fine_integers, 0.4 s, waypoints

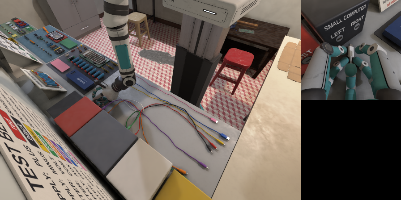R 611 -185 15, 67 -46 -58, -72 -21 -66, 27, tips 0 -29 146, 28 -9 147, 9 11 146, 12 -17 93, -13 -5 146. Base. Camera 717 393 669, -40 -44 -80, -72 70 -3
61085,-18496,1451,-19053,18678,-13482,2651,0,-2874,14634,2775,-891,14704,870,1063,14630,1238,-1731,9296,-1277,-484,14613,0,0,0

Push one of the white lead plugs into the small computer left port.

61062,-18495,1395,-19062,18681,-13469,2451,0,-2881,14634,2814,-896,14743,413,1035,14557,1233,-1726,9321,-989,-81,14502,11,4,0
